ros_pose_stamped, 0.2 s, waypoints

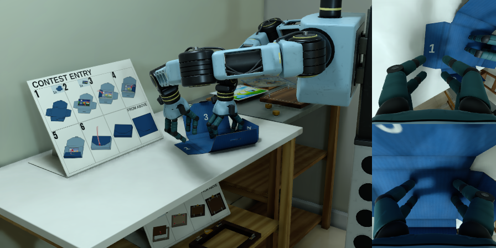R 402 -104 794, 0 0 -100, -63 -77 0, 70, tips 19 -43 129, 19 43 129, -19 43 129, -19 -43 129. L 481 71 847, -19 -32 -93, -48 -80 37, 29, tips 19 23 131, 19 -23 131, -19 -23 131, -19 23 131. Base. Camera -155 1505 1394, 38 -87 -31, -92 -40 -1
right_pose: {position: {x: 0.4017, y: -0.1037, z: 0.7936}, orientation: {x: 0.942, y: -0.335, z: -0.001, w: 0.000}}
right_gripper: {position: 0.0699}
right_thumb: {thumb_x: 0.0188, thumb_y: -0.0430, thumb_z: 0.1291}
right_index: {index_x: 0.0186, index_y: 0.0431, index_z: 0.1292}
right_middle: {middle_x: -0.0186, middle_y: 0.0432, middle_z: 0.1294}
right_ring: {ring_x: -0.0186, ring_y: -0.0430, ring_z: 0.1292}
left_pose: {position: {x: 0.4809, y: 0.0706, z: 0.8466}, orientation: {x: 0.946, y: -0.264, z: -0.051, w: 0.181}}
left_gripper: {position: 0.0294}
left_thumb: {thumb_x: 0.0185, thumb_y: 0.0231, thumb_z: 0.1312}
left_index: {index_x: 0.0186, index_y: -0.0225, index_z: 0.1311}
left_middle: {middle_x: -0.0186, middle_y: -0.0229, middle_z: 0.1309}
left_ring: {ring_x: -0.0186, ring_y: 0.0228, ring_z: 0.1311}
base: {forward: 0.0000, left: 0.0000, turn_left: 0.000}

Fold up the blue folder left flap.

right_pose: {position: {x: 0.4003, y: -0.1045, z: 0.7857}, orientation: {x: 0.942, y: -0.336, z: -0.001, w: 0.002}}
right_gripper: {position: 0.0675}
right_thumb: {thumb_x: 0.0191, thumb_y: -0.0429, thumb_z: 0.1292}
right_index: {index_x: 0.0186, index_y: 0.0397, index_z: 0.1304}
right_middle: {middle_x: -0.0186, middle_y: 0.0415, middle_z: 0.1301}
right_ring: {ring_x: -0.0186, ring_y: -0.0419, ring_z: 0.1291}
left_pose: {position: {x: 0.4970, y: 0.0600, z: 0.8227}, orientation: {x: 0.918, y: -0.332, z: -0.073, w: 0.204}}
left_gripper: {position: 0.0298}
left_thumb: {thumb_x: 0.0185, thumb_y: 0.0233, thumb_z: 0.1313}
left_index: {index_x: 0.0186, index_y: -0.0229, index_z: 0.1312}
left_middle: {middle_x: -0.0186, middle_y: -0.0229, middle_z: 0.1310}
left_ring: {ring_x: -0.0186, ring_y: 0.0233, ring_z: 0.1314}
base: {forward: 0.0002, left: 0.0000, turn_left: 0.000}
